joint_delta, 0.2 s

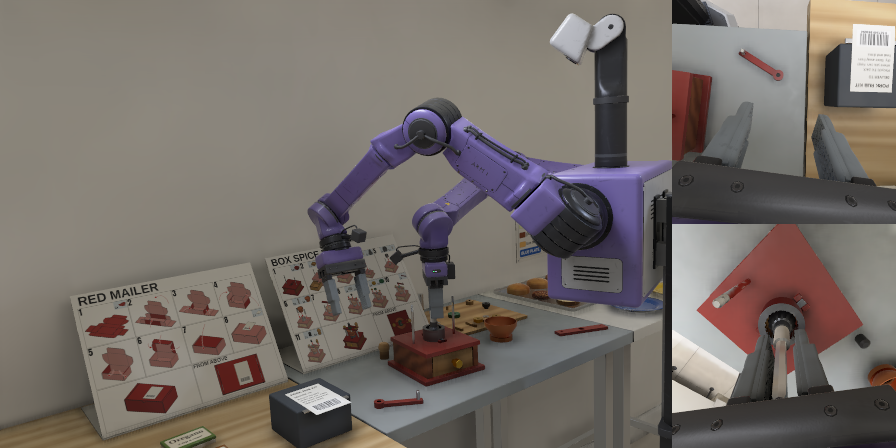R joints 103 2 72 90 78 86 25, 414 89 138, 0 0 -100, 56 -83 0, 23. L joints 136 12 8 84 1 -91 11, 498 311 200, -36 18 -91, 46 89 0, 60. Torso joints 830. Base. Camera -265 1341 568, 60 -79 -15, -80 -60 -7

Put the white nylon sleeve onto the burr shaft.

R500500500501500500500506 B500500500
